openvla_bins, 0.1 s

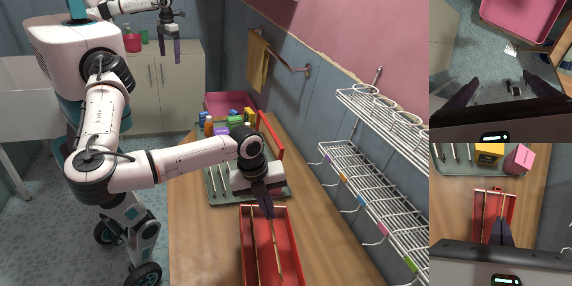R 150 192 699, 33 75 57, 95 -24 -22, 2. L -229 -441 1318, -2 79 61, 65 48 -60, 128. Base. Camera 687, 2 -79 -61

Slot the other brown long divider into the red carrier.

128 132 130 128 128 128 0 128 128 128 128 128 128 255 128 128 128
